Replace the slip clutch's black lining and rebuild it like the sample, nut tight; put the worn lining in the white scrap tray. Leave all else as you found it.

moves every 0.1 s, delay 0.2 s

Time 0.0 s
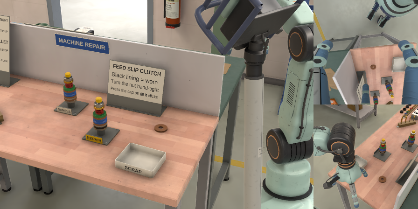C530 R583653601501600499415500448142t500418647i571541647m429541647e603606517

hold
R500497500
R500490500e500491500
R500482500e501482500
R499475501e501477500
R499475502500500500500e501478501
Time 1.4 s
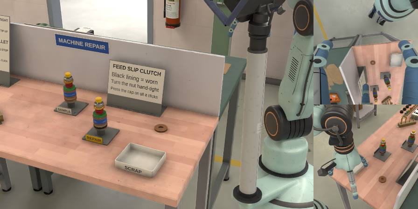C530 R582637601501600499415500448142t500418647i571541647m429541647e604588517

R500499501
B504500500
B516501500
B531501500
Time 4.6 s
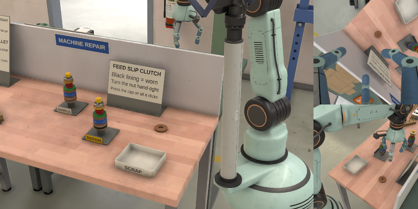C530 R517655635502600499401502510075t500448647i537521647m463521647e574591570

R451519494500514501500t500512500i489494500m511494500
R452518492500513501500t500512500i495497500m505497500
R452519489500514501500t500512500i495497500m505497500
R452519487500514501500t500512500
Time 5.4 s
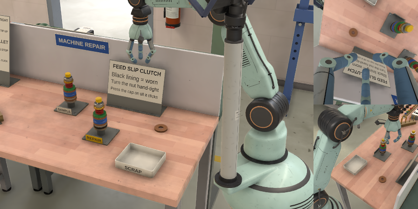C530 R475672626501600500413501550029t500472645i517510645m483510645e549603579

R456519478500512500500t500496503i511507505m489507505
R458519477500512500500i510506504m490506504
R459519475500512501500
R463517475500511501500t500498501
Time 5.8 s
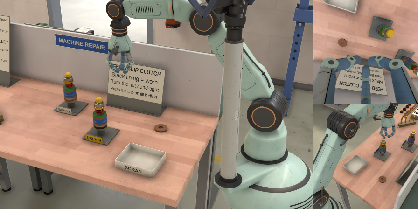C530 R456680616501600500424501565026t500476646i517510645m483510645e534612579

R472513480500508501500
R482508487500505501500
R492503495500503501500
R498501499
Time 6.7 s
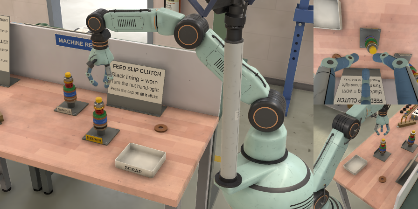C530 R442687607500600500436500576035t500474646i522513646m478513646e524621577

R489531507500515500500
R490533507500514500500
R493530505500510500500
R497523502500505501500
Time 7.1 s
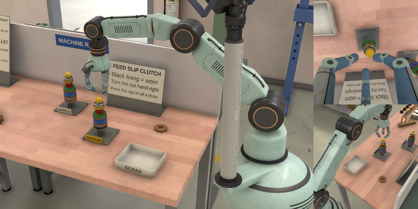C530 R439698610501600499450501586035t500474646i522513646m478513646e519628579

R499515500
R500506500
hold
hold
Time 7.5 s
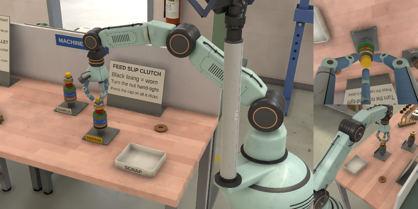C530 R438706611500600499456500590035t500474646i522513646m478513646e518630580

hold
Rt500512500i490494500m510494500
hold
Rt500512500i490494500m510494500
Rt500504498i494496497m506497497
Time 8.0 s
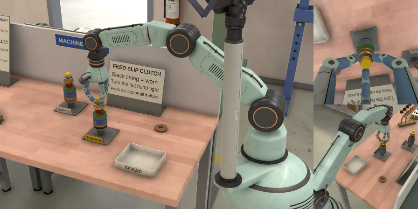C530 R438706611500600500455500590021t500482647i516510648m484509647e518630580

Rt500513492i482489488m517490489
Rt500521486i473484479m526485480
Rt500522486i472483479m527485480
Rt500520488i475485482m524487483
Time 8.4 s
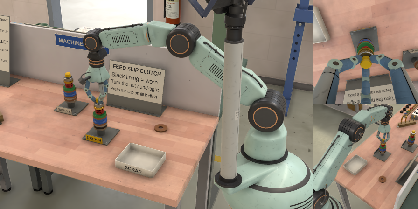C530 R437707611500600499455500590018t500483646i515509646m485508646e518630580

R500498500t500518490i477486484m522488485
R500496500
R500494500
R501493500t500521488i474484481m526486481
R501492500t500524486i471482477m529484478
R500496500t500519490i477486484m522487485
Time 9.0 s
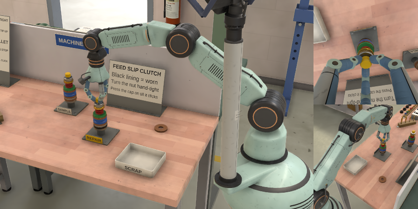C530 R437705611500600500455500590018t500483646i515509646m486508646e519629580

R500497500
hold
hold
hold
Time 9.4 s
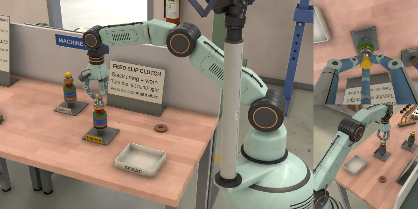C530 R438703611500600500455500590018t500483646i515508646m486508646e519629580

hold
R500494501500502500500t500516492i479488486m519489488
R503488503500504500500t500514493i481489488m517490490
R513487509500507500500t500513493i482490489m515491490
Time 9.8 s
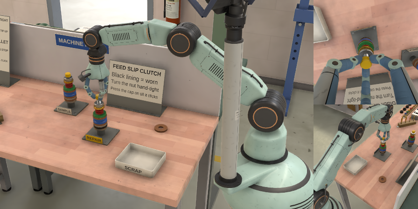C530 R438702611500600500457500590018t500483646i515509646m486508646e519629580

R523490517500511499500t500513494i484490490m514491491
R531497523500514499500t500512494m514491492
R535506526500516500500i485491491m513492492
R534516525500517500500t500511495i486491492m513492493
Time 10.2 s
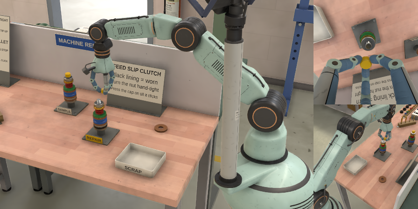C530 R447699617500600500471500596019t500483646i515509646m485508646e525622582

R529524522500517500500t500513494i484490491m515492492
R522531518500517500500t500511495i487491492m513493493
R518537514500518500500
R514542511500518499500m512493493
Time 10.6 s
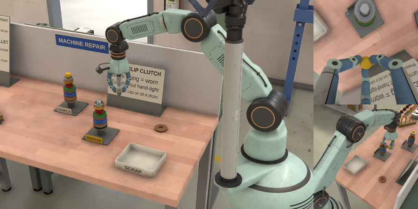C530 R461710628500600500500500600019t500483646i515509646m485508646e532618586

R511546509500517499500
R508548506500517500500m512493494
R505548504500516500500t500512494i485491491m513492493
R503545502500514500500t500513493i483490490m515491491
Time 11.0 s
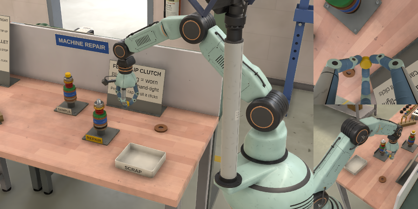C530 R465728631500600499523501597019t500483646i516508646m485508645e530623591

R502538501501511500500t500515493i482489489m517490490
R501526500501507500500t500516492i481488488m518489489
R500516500t500513494i484490491m515491492
R500511500500501501500t500510495i487492493m511493494
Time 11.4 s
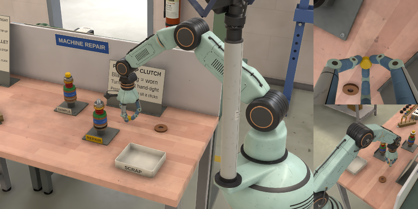C530 R466745631501600500540500592018t500483646i515509646m485508645e526630594

R500509501
R500505500500500500500
hold
hold
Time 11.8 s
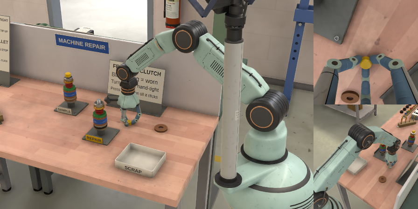C530 R466748632500600500540500592019t500482646i515509646m485508646e525632595

Rt500512494i485490491m514492492
Rt500510495i488492493m511493494
Rt500503499i496497498m504498498
Rt500499500i501501500m499500500
Rt500497500i503502500m497502500
Rt500495500i504502500m496502500
Rt500486500i512507500m487507500
Rt500484501i514508501m486509501
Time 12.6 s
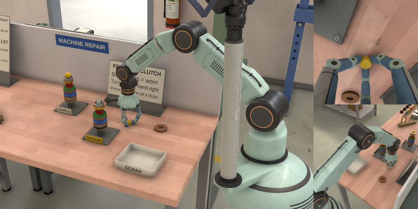C530 R466748631500600500540500592023t500480646i517510646m483509646e525632595

Rt500484501i514508501m485509501
Rt500489501i510506501m489507501
Rt500498500i507504500
Rt500504499i498499499m502499500
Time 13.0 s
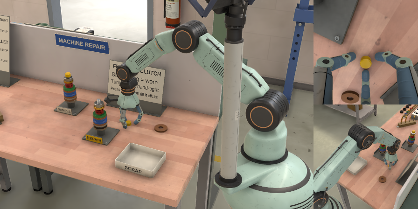C530 R466748631500600500540500592053t500464646i530517646m471517646e525632595

Rt500513497i486492496m514492497
Rt500518495i477487492m522487493
Rt500516495i478487492m522487492
R499499501t500495503i506504504m494504503
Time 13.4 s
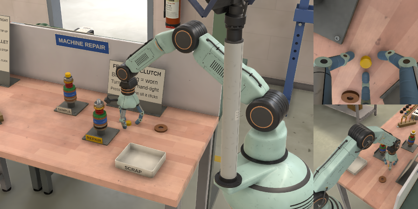C530 R466748631500600500540500592044t500469645i526515644m474515645e525632595

R500492500i514508507m486509506
R500482500t500487504i517510506m483510506
R500467500500503500500t500495501i507504502m493504502
R499455499500506500500t500499500i502501500
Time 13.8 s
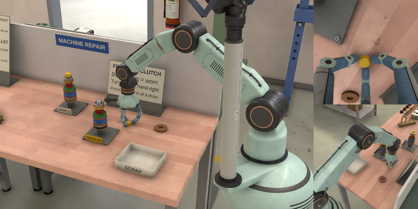C530 R466746631500600500540500592042t500470647i525514646m476514646e526630594

R497450497500508500500m501499499
R495449496500510500500
R492449493499511500500t500501500i499499500
R487450490499511500500
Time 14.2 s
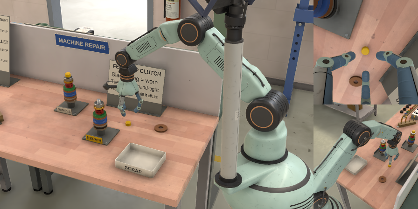C530 R465727631500600500549500587051t500467647i529517647m471516647e531621590

R481454485500512499500
R475460482500512499500
R468469477499512500500
R464481473499511500500
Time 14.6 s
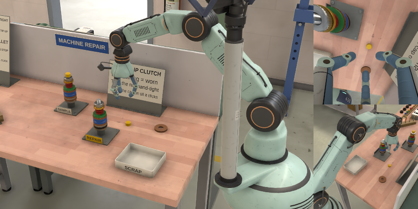C530 R458705626500600500564500577049t500468647i528516647m472516646e531618585

R463493472500510500500
R465503474500509500500
R476512483500507500500
R488518492500505500500
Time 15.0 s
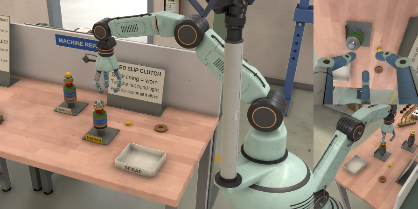C530 R443698614500600500575500566049t500468647i528516647m472516646e521627581

R496521497
R499521499
R500519500
R500516500
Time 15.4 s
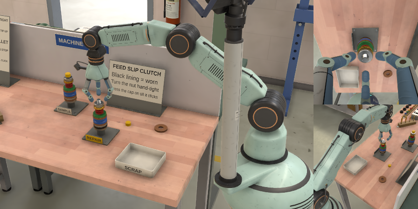C530 R438706611501600500579499561049t500468647i528516647m472516646e518631580

R500509500
hold
hold
hold
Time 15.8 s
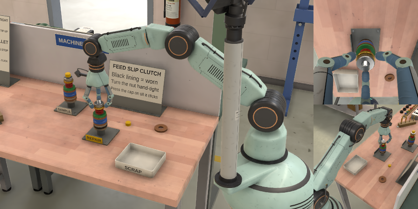C530 R438712611501600500579500561049t500468647i528516647m472516646e517631580

Rt500507500i494497500m505498501
Rt500513500i489494500m510495501
Rt500513500i489494500m510494500
Rt500501499i490494499m511493499
Rt500509495i489493494m509495495
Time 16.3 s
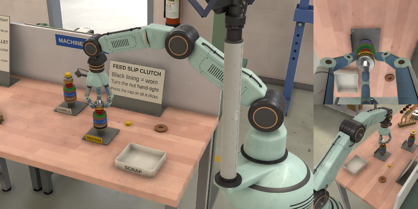C530 R438712611500600500579500561037t500474648i523513648m477514647e517631580

Rt500517491i480487487m519489489
R500501500500499500500t500522490i477486485m522488486
R500500500500494500500t500518493i481489490m517491491
R500499500500489500500t500517493i482488490
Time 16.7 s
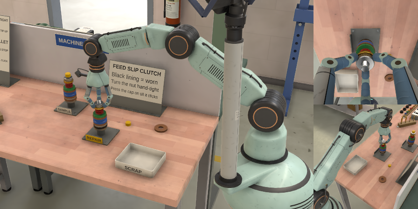C530 R438712611500600500579500561034t500474647i521512647m479512647e517631580

R500499500500486500500
R500499500500484500500t500519492i481484488m520490489
R500499500500483500500t500521491i480482487m524490487
R501499500500482500500t500522490i478480485m528490485
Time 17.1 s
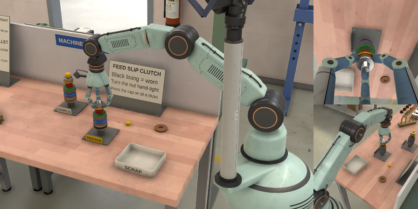C530 R437712611500600500568500574034t500475646i519515646m477510646e517632580

R501499500500480501500i479480485
R501499500500477500500i478480485m527491486
R501499500501474500500i478480485
R500499500501473500500
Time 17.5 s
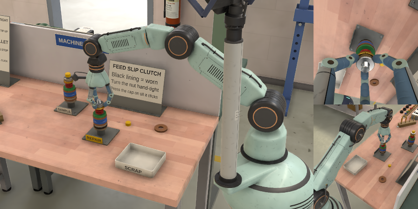C530 R437712611500600499539500592033t500475646i520513646m478510646e517632581

R500499500500483500500
R500500500500494500500
Rt500520491i480481487m524492488
Rt500522490i478479485m527490486
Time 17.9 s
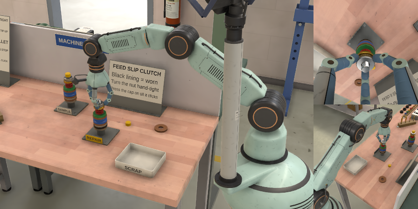C530 R437712611500600500515500599033t500475646i521513646m478511646e517632580

R500500500500496500500t500521490m526491486
R500499500500477500500t500520491i479480486m524491488
R500499500500457500500i480481486m523492488
R500500500500448500500
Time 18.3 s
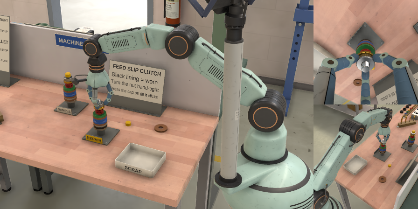C530 R438712611500600500508500600033t500475646i521512646m479512646e517632580

R500499500501445500500t500519492i480482487m521491489
R500499500501445500500m520491490
R500499500500445500500t500518492i479483487
R500499499500445500500
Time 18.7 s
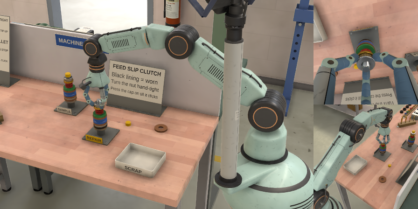C530 R438712611500600500436500577033t500475646i523512647m480513646e517631580

R500499499501445501500
R501499499501446501500
R501499499501445500500
R501499500501446500500
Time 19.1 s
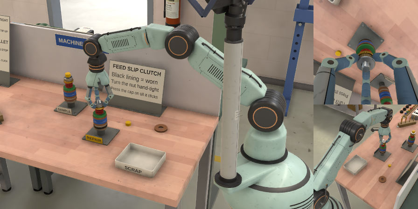C530 R437712611499600500400499494033t500475646i523512647m480513646e518631580

R501499500501445500500
R501499500501446500500
R501499500501445500500
R501499500500445500500m519490490
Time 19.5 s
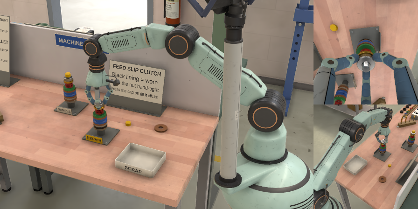C530 R437712611500600500428500430033t500475646i522512646m480513646e518631580

R501499500500446500500
R501499500501445500500
R501499500501446501500
R501499501501446501500
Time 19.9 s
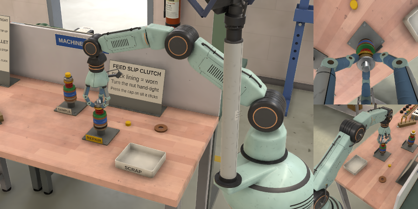C530 R437712611500600499503499400033t500475646i522512646m479513646e517632580

R501499501501449500500
R501499501500468500500
R501499501500488500500
hold
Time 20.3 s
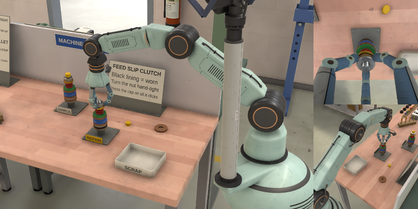C530 R437712610500600500571500429033t500475646i522512646m479512646e517631580

hold
R501500501t500513495i484487492m515493494
R501500501500502500500t500505498i495495497m505497498
R501500501500506500500t500499500i501500500m499501500
R500501501500512500500t500497500i503501500m498502500
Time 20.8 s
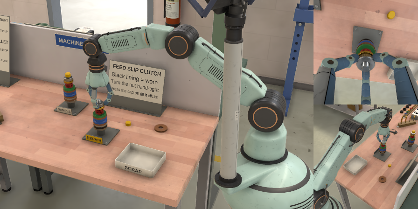C530 R437712610500600500574500433034t500475646i522512646m479512646e517631580

R501501501499526500500t500496500i504502500m496502500
R501500501499540500500t500494500i505503500m494503500
R500500501500549500500t500496500m494502500
R499500500500553500500i502502500m497501500
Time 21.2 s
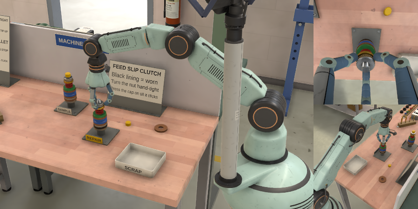C530 R438712611500600499552499414041t500471647i525514646m476515647e518631581

R500500499499554500500
R500499500499554500500
R500499500499555500500
R500500500499555499500
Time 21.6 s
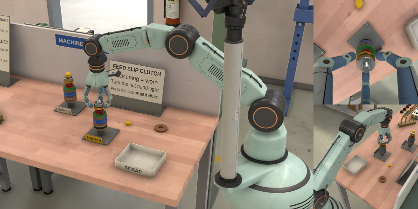C530 R438712611499600500475500403049t500468647i528516647m472516647e518631580

R500500500499554499500
R500500500500555500500
R500499500500556500500
R500499500499554500500
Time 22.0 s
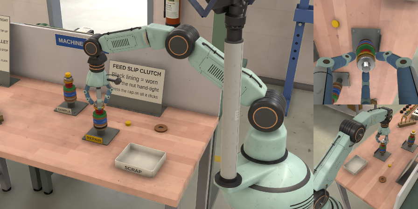C530 R438712611500600500407500463049t500468647i528516647m472516647e518631580

R500500500499554500500
R500500500499555500500
R500500500500554500500
R500499500500554500500
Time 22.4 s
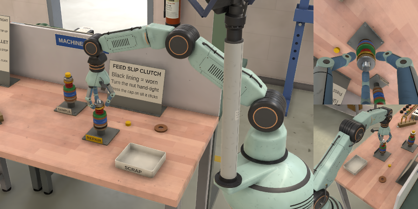C530 R438711611500600500406500534049t500468647i528516647m472516647e518631580

R500499500499556500500
R500499500499555500500
R500500500499554500500
R500500500499554500500
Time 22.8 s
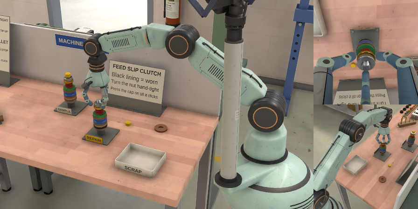C530 R438711611500600500462500592049t500468647i528516647m472516647e518631580

R500500500500555500500
R500500500500555499500
R500499500499555500500
R500500500499555500500
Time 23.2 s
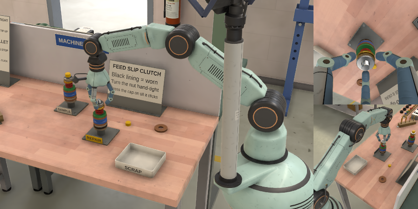C530 R438711611500600500541500591049t500468647i528516647m472516647e517631580

R500500500499555500500
R500500500500550500500
R500499500500532500500
R500500500500511500500
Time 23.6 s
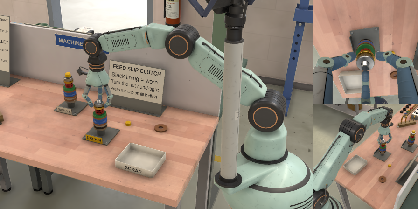C530 R438711611500600500597500523049t500468647i528516647m472516647e518631580

R500500500
hold
R500500500500500500500t500506500i495497500m505497500
R500500500t500512500i490494500m511494500
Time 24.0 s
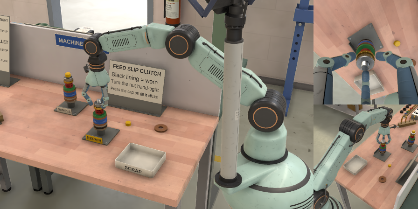C530 R438711611500600500599500513049t500468647i528516647m472516647e518631580

Rt500512500i490494500
Rt500506500i489494500m511494500
Rt500506497i494496497m507496496
Rt500512494i486491492m515491491
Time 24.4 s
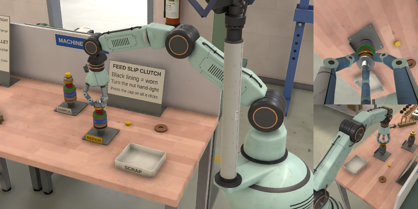C530 R437711611500600500599500513035t500474648i522513648m478513648e518631580

R500501500500496500500t500519490i479488486m522487486
R500500500500477500500t500518491i480488488m521488488
R500499500500456500500
R500499500501447500500
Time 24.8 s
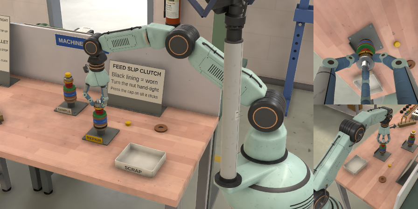C530 R437711611500600499593500536033t500475646i521512646m478512646e518631580

R501499500501444500500t500517493
R501498500500444500500
R500498500500446500500
R501498500501446500500
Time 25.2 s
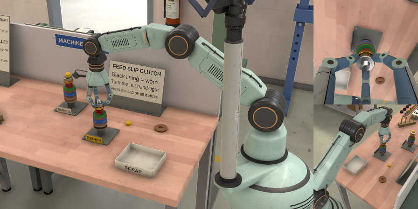C530 R437711611500600500545500589033t500475646i521512646m479512646e517631580

R501498500501444500500
R501498500500444500500
R501498500500444500500
R501498500500444501500
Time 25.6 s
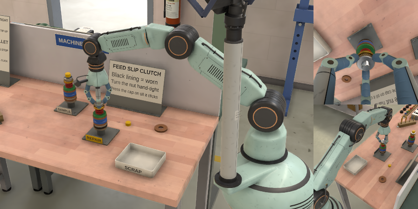C530 R437711611501600500466500594033t500475646i521512646m479512646e517631580

R501498500500446501500
R501498500501445500500
R500498500501445500500m519486489
R500497500501445500500
